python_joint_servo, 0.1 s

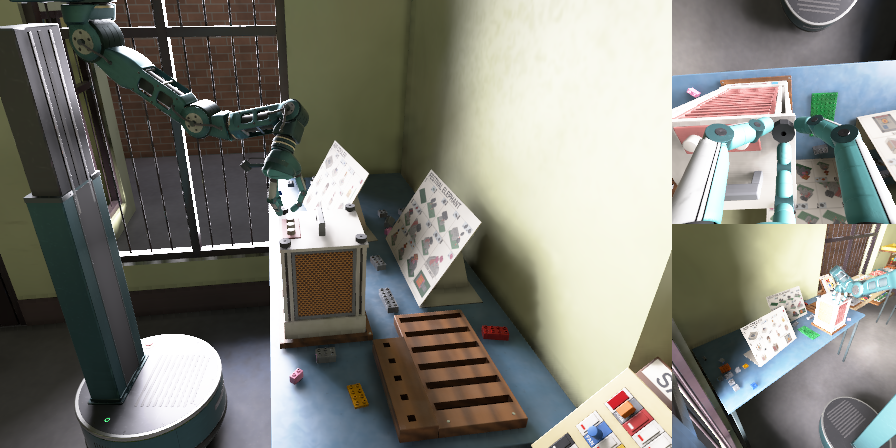R joints 13 49 54 -41 -107 -89, 581 -188 1059, 0 1 -100, 42 91 1, 29, tips 0 -23 152, 20 11 152, -20 11 152. Torso joints 828. Base. Camera 740 -1306 1565, -2 90 -44, 100 2 -1
arm.servo_j([0.234, 0.860, 0.937, -0.710, -1.875, -1.561])
arm.gripper.move(0.029)
arm.move_thumb(0.000, -0.023, 0.152)
arm.move_index(0.020, 0.011, 0.152)
arm.move_middle(-0.020, 0.011, 0.152)
torso.move(0.828)
base.move(0.000, 0.000, 0.000)

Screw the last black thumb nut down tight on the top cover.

arm.servo_j([0.233, 0.738, 1.182, -0.678, -1.688, -1.986])
arm.gripper.move(0.033)
arm.move_thumb(0.000, -0.025, 0.153)
arm.move_index(0.022, 0.012, 0.152)
arm.move_middle(-0.020, 0.012, 0.152)
